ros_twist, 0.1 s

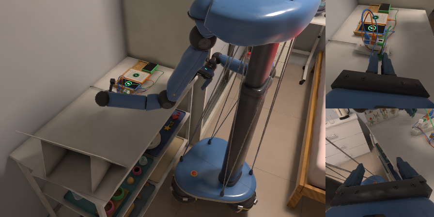R 233 -18 111, 6 91 -41, 100 -6 0, 92. L 511 355 110, 34 -75 -57, -94 -30 -17, 15. Base. Camera -438 1085 1054, 48 -57 -67, -77 -64 -1

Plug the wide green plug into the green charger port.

right_twist: {linear: {x: 0.000, y: 0.000, z: 0.000}, angular: {x: 0.00, y: 0.00, z: 0.00}}
right_gripper: {position: 0.092}
left_twist: {linear: {x: 0.042, y: -0.055, z: 0.039}, angular: {x: -0.64, y: 0.06, z: -0.35}}
left_gripper: {position: 0.000}
cmd_vel: {linear: {x: 0.000, y: 0.000}, angular: {z: 0.00}}
